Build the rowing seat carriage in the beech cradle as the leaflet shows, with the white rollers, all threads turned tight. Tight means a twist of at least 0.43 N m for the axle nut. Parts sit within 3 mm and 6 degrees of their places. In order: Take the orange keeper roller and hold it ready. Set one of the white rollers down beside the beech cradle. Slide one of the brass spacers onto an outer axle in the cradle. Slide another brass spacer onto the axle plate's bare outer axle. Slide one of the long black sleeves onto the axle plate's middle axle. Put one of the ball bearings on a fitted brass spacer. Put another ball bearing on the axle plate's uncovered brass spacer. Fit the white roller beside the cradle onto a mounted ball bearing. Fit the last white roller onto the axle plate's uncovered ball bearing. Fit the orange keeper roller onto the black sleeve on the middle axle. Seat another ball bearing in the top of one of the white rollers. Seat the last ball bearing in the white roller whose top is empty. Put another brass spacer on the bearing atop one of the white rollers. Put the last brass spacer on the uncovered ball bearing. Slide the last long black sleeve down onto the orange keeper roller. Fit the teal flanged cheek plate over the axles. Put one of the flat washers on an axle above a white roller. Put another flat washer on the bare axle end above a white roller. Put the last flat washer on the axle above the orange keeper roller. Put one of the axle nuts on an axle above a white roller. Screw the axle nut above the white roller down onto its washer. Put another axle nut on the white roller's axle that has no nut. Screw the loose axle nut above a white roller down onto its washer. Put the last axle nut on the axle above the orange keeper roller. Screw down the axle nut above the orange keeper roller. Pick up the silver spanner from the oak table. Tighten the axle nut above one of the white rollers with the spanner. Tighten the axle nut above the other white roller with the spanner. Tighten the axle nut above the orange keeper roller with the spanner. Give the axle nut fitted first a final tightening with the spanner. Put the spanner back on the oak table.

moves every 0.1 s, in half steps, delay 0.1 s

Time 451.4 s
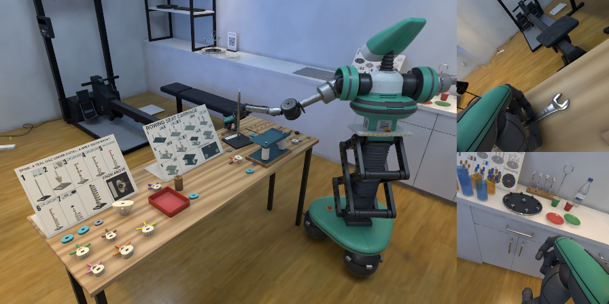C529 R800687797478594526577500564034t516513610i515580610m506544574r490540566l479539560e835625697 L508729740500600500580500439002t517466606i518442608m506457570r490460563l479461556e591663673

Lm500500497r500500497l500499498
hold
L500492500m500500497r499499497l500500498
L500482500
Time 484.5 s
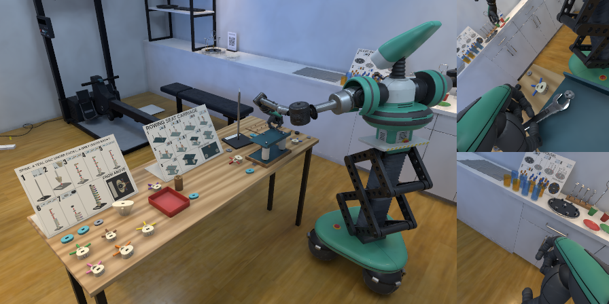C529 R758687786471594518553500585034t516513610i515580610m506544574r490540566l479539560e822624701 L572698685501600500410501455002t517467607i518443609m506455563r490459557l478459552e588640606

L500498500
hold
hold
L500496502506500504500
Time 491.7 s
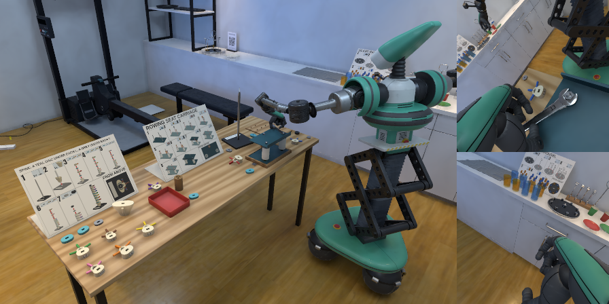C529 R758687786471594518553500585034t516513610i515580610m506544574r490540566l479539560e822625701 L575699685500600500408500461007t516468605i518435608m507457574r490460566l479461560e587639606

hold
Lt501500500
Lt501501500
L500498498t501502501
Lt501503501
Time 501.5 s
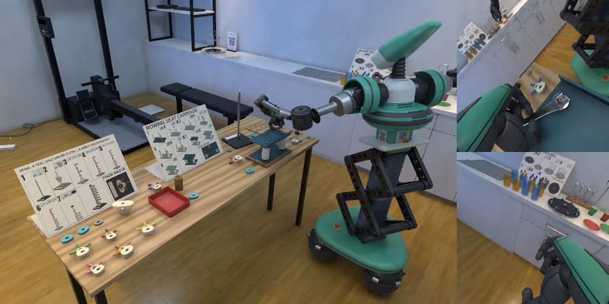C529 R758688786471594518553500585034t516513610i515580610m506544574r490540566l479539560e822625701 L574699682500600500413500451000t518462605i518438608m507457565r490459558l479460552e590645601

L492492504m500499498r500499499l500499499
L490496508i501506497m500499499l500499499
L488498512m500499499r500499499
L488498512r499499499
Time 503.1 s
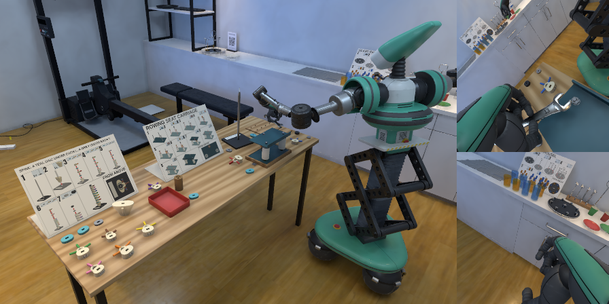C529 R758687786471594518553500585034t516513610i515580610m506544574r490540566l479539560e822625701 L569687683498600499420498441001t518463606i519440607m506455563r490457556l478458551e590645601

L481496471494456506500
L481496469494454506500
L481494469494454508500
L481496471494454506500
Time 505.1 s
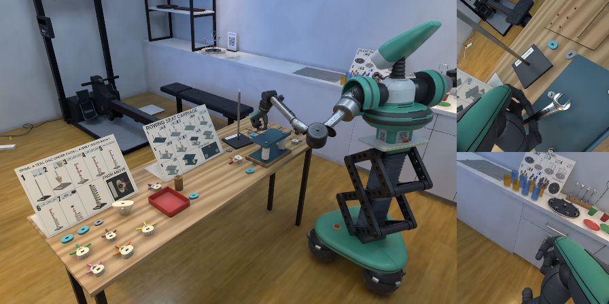C529 R758687786471594518553500585034t516513610i515580610m506544574r490540566l479539560e822625701 L549687651517595473564468430001t518463606i519440608m506455563r490457556l478458551e605658583

L481504473492456496500
L483508475492460496500
L485516479492468496500
L491528484494480498500
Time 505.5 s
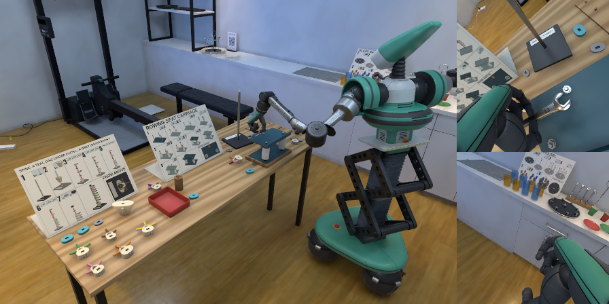C529 R758687786471594518553500585034t516513610i515580610m506544574r490540566l479539560e822624701 L546689646527593474580463453001t518463606i519440608m506455563r490457556l478458551e604657584

L496536492498490500500
L498524496
L500508500500498500500
L500500500
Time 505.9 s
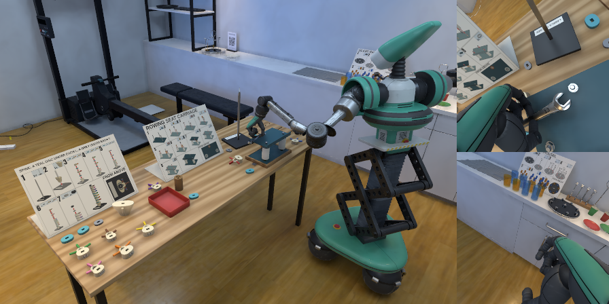C529 R757687786471594518553500585034t516513610i515580610m506544574r490540566l479539560e822624701 L545694644529592474582462457001t518463606i519440608m506455563r490457556l478458551e605658583

hold
L500500500500500502500
L500502502504502512500t501493496
L500506504509502520500
L500508504511502524500
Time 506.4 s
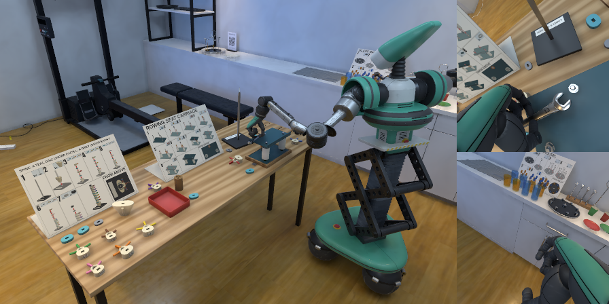C529 R757687786471594518553500585034t516513610i515580610m506544574r490540566l479539560e822624701 L545694645526593475583465457001t518463606i519440608m506455563r490457556l478458551e606659583

L500508506511500522500
L500512504506500514500
L500514502
L500510500
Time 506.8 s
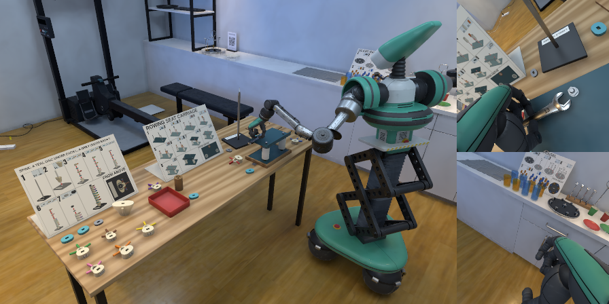C529 R758687786471594518553500585034t516513610i515580610m506544574r490540566l479539560e822624701 L544697646512597481587480455001t518463606i519440608m506455563r490457556l478458551e612663579

L500504500502500500500
L500500500
hold
hold
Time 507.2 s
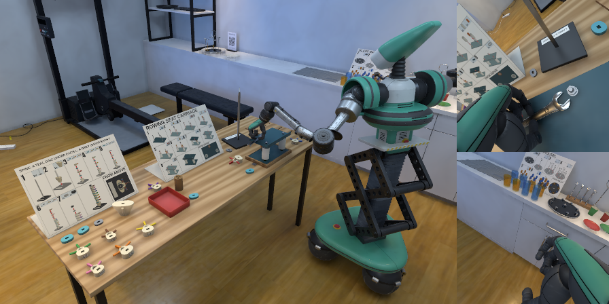C529 R758687786471594518553500585034t516513610i515580610m506544574r490540566l479539560e822624701 L544698646512598482587481454001t518463606i519440608m506455563r490457556l478458551e613664579

hold
L500494502498502502500
L500488504496504502500e492488498
L500490508
L500494510
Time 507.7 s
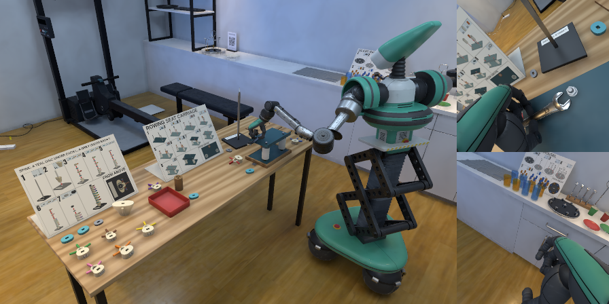C529 R758687786471594518553500585034t516513610i515580610m506544574r490540566l479539560e822624701 L544696647511597480586481453001t518463606i519440608m506455563r490457556l478458551e611662579

L502498510
L504498510
L504500510
L504500508
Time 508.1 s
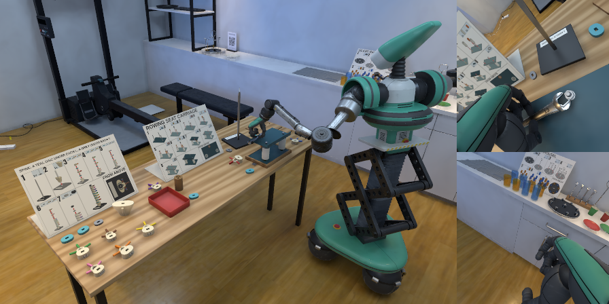C529 R757687786471594518553500585034t516513610i515580610m506544574r490540566l479539560e822624701 L545696649511597480586481453001t518463606i519440608m506455563r490457556l478458551e611662580

L504500506
hold
hold
L500498500
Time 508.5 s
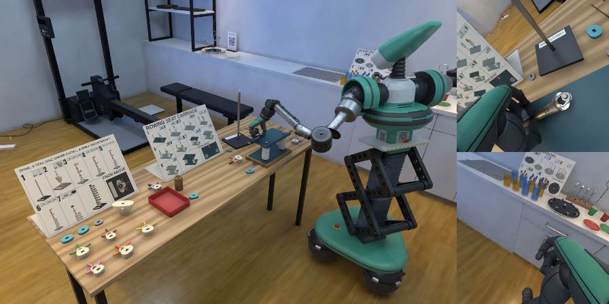C529 R757687786471594518553500585034t516513610i515580610m506544574r490540566l479539560e822624701 L545696649511597480586481453001t518463606i519440608m506455563r490457556l478458551e610662580

hold
hold
L500500504
L502500508
L502500510t503493496i500504499
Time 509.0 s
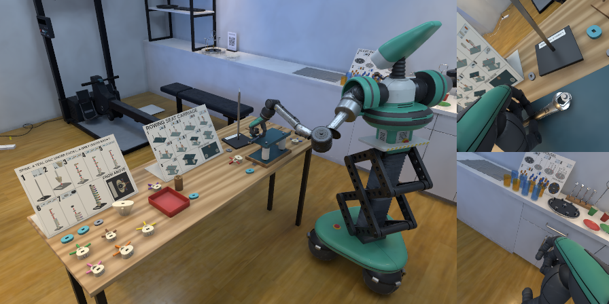C529 R758687786471594518553500585034t516513610i515580610m506544574r490540566l479539560e822624701 L546696650511597480586481453001t518463606i519440608m506455563r490457556l478458551e610662580

L502502510t502495497i500503499
L502502510t501498499i500501500
Lt500501500i501500500
Lt500501500i501499500
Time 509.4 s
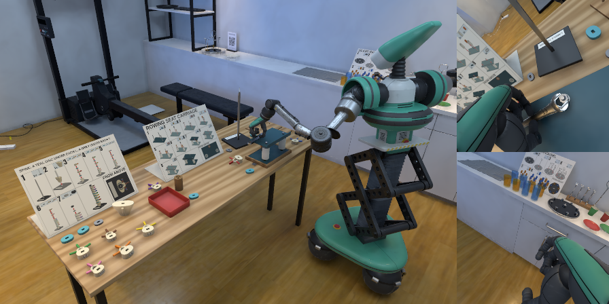C529 R757687785471594518553500585034t516513610i515580610m506544574r490540566l479539560e822624701 L546697651511597480586481453001t517464606i518440608m506455563r490457556l478458551e610662581

Lt500502500i500498499
Lt500505501i499495499m500501503r500501502l500501501
Lt500505501m500501507r501504503l501503503
Lt500504500i499498500m500502507r500501505l501502505
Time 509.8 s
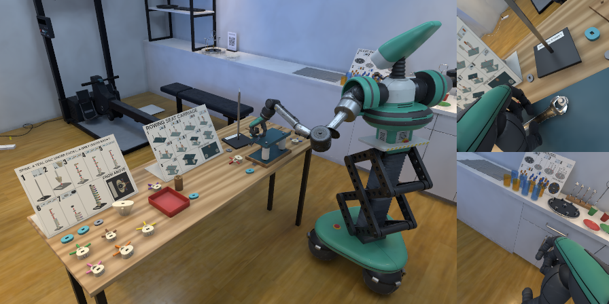C529 R758687786471594518553500585034t516513610i515580610m506544574r490540566l479539560e822624701 L546697652511597480586481453005t517466607i518438608m506455563r490457556l478459551e610662581

L500500496m500501507r500501503
L493504484510500506500m500500505r500499505l500500503
L487506472522502511500t500501500r500501505l500499503
L485508465529502515500r500501505
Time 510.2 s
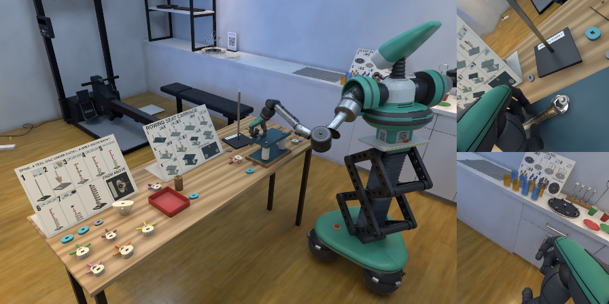C529 R757688786471594518553500585034t516513610i515580610m506544574r490540566l479539560e822624701 L545698650508598485587485452009t517470607i518435608m506457573r490459562l478461556e615665578

L485508465527502515500m500500501r500500502l500500502
L489506476516500509500r500500501
L496502490506500504500
Ll501500501
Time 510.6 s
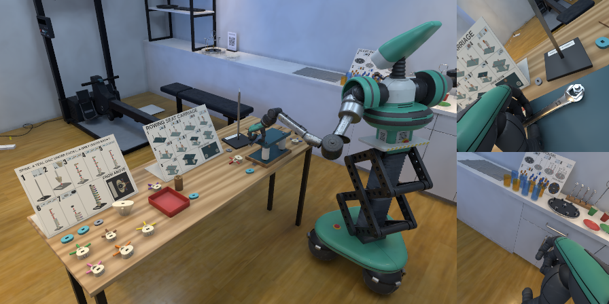C529 R758687785471594518553500585034t516513610i515580610m506544574r490540566l479539560e822624701 L542699645500600500587500450009t517471607i518436608m506457574r490460566l478461558e623669576

hold
L502500502
L508502510500498500500
L515504521500496500500
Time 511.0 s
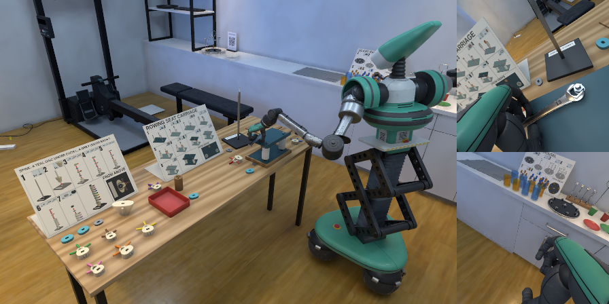C529 R758687786471594518553500585034t516513610i515580610m506544574r490540566l479539560e822624701 L543699645500600500587500450009t517471607i518436607m506457574r490460566l479461559e623670576

L521504527500494500500
L521504525500494500500i500499501
L513502516
hold
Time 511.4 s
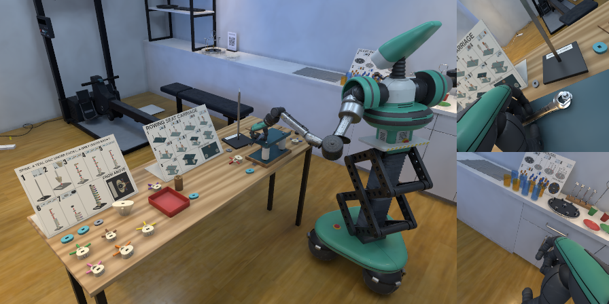C529 R758687786471594518553500585034t516513610i515580610m506544574r490540566l479539560e822624701 L546699650500600500589500454009t517470606i518436607m506457574r490460566l479461559e623671577

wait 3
L500500500t501501500
L500498500500500498500t501497500i500502501
Lt500495500i500504501
Li501505500
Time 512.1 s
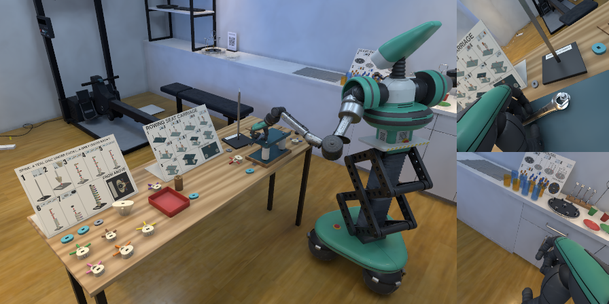C529 R758687786471594518553500585034t516513610i515580610m506544574r490540566l479539560e822624701 L546699650500600500589500454008t518470606i518436608m506457574r490460566l479461559e623670577

Li501505500
Li501505500
Lt500499500i500503500
L500500500t500502499i500501499
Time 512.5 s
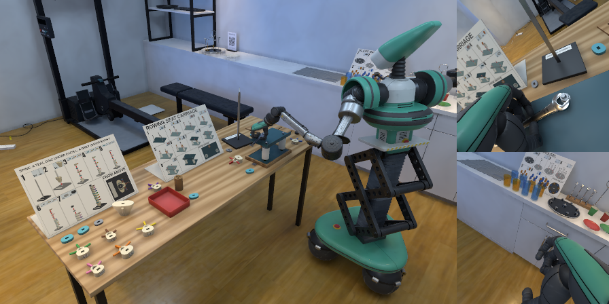C529 R758687786471594518553500585034t516513610i515580610m506544574r490540566l479539560e822624701 L546699650500600500589500454002t517466607i519441608m506457574r490460566l479461559e623670577

Lt500499498i500503498m500500498r500500498l500500499
Lm500500497r500500497l500500497
Lt501497499i501504498m500500497
Lt501496499i501505498m500500497r500500497
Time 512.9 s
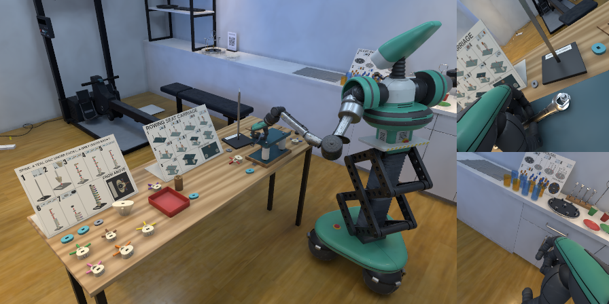C529 R758687786471594518553500585034t516513610i515580610m506544574r490540566l479539560e822624701 L546699650501600500589500454002t517466606i518442608m507457572r490460564l479460557e623670577

Lt501496498i501506497m500500497r500500497l500500498
Lt501495498m500500497l501499498
Lt500494498i501507497m500500497r500500497l501499498
hold
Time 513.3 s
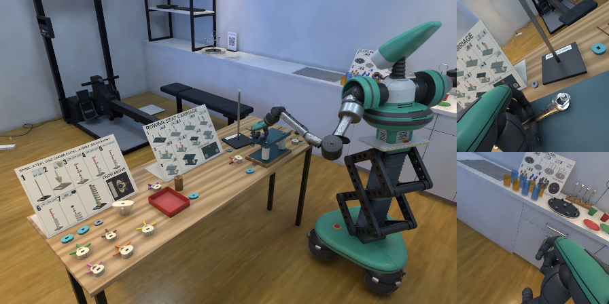C529 R758687786471594518553500585034t516513610i515580610m506544574r490540566l479539560e822624701 L546699650500600500589500454002t517466606i518442608m507457568r490460561l479460555e623670577

Lt501494497m500500497r500499497l500500498
hold
L498502502
Lm500499498r499499498l500499498
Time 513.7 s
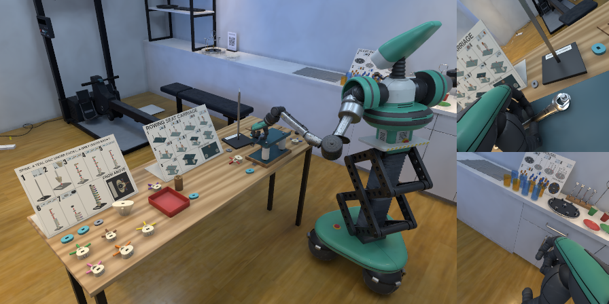C529 R758687786471594518553500585034t516513610i515580610m506544574r490540566l479539560e822624701 L546698650500600500589500454002t517466606i518442608m507457565r490459558l479460553e623670577

hold
hold
L500498496m500499499r500498499
L498496490
L497494486
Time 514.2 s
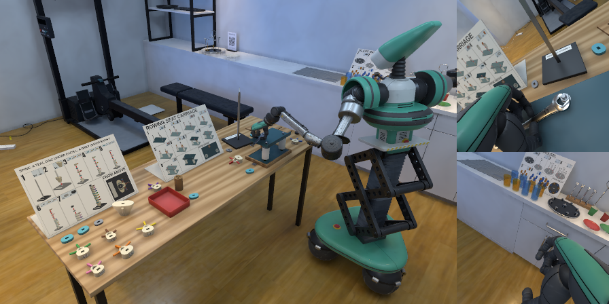C529 R758687786471594518553500585034t516513610i515580610m506544574r490540566l479539560e822624701 L546698649501600500589500454003t517466606i518442608m507455563r490457556l478459551e623670577

L497496484
L498498490498500502500
L498498496
L500498500
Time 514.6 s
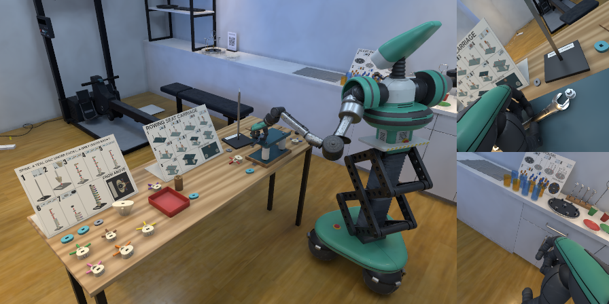C529 R758687786471594518553500585034t516513610i515580610m506544574r490540566l479539560e822624701 L545698647500600499589500454003t518466606i518442608m507455563r490457556l478459551e624670576

hold
L500496498
L500482498
L500466498
L500454496
